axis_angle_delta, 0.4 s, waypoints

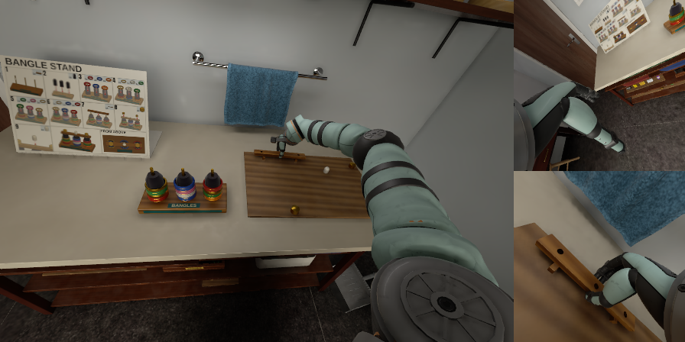R 638 -588 32, 0 0 -100, 84 -55 0, 23, tips 13 21 104, 18 56 105, 4 57 105. L 337 400 306, 0 0 -100, -100 0 0, 81, tips 13 10 103, 18 -89 104, 3 -90 105. Base. Head -37 31. Camera 188 -54 521, 55 -51 -66, -58 -80 14

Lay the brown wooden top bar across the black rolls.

right gripper: 0.6; thumb: 0.2 2.6 -0.9; index: -0.1 -1.6 -0.5; middle: 0.0 -1.0 -0.3
left position: 0.0 0.0 0.0
base: 0.0 0.0 0.0
head: 0.1 0.0
